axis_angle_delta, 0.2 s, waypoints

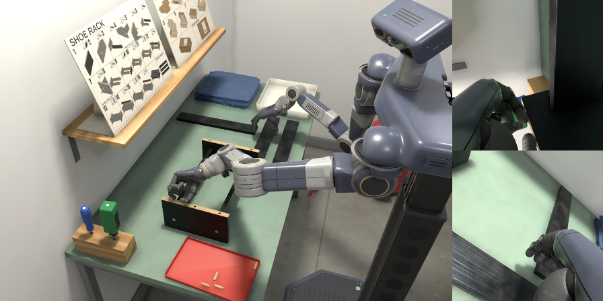R 465 -429 69, 0 1 -100, 100 -1 0, 80, tips 15 -1 124, 21 94 125, 4 95 125, -13 95 122, -28 96 107. L 640 160 137, 16 82 -54, -98 19 -1, 6, tips 17 -32 106, 18 -62 107, 6 -43 74, -10 -40 66, -22 -39 60. Base. Camera 205 1004 1093, 23 -75 -62, -95 -30 0

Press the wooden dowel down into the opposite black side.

right position: 0.3 0.0 -0.1; rotation: -0.53 0.85 0.03 0.1; gripper: 8.0; thumb: 0.0 0.0 0.0; middle: 0.0 -0.1 0.0; ring: 0.0 0.0 0.0; little: 0.0 0.0 0.0
left position: 0.0 0.1 0.3; rotation: 0.14 0.99 -0.07 1.1; gripper: 1.2; thumb: 0.4 0.2 0.1; index: -0.2 -0.8 0.5; middle: 0.0 0.0 0.0; ring: 0.0 0.0 0.0; little: 0.0 0.0 0.0
base: 0.0 0.0 0.0
